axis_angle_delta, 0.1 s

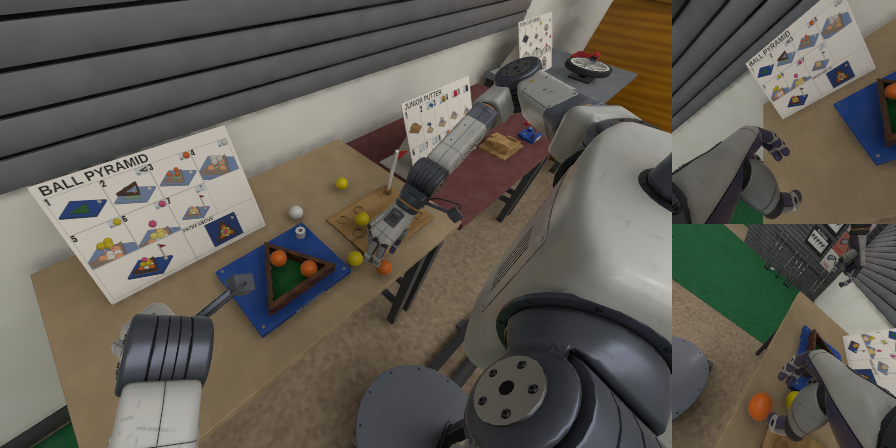R 342 -114 69, 1 1 -100, 23 97 1, 46, tips 15 16 124, 24 77 125, 6 78 125, -10 41 66, -21 39 59. L 470 340 193, 0 0 -100, -100 0 0, 50, tips 15 -14 124, 23 -79 125, 6 -79 125, -10 -40 66, -21 -39 60. Base. Camera 189 355 691, 37 -56 -74, -80 -60 6

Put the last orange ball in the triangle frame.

right position: -0.7 -0.6 -1.5; rotation: -0.21 0.26 0.94 2.1; thumb: 0.0 0.1 0.0; index: 0.0 0.1 0.0; middle: 0.0 0.0 0.0; ring: 0.0 0.0 0.0; little: 0.1 0.0 -0.1
left position: 0.1 0.0 -0.1; gripper: 5.0; thumb: 0.0 0.1 0.0; index: -0.1 -0.1 0.0; middle: -0.1 0.0 0.0; ring: 0.0 0.1 0.0; little: 0.0 0.0 0.0
base: 0.0 0.0 0.0
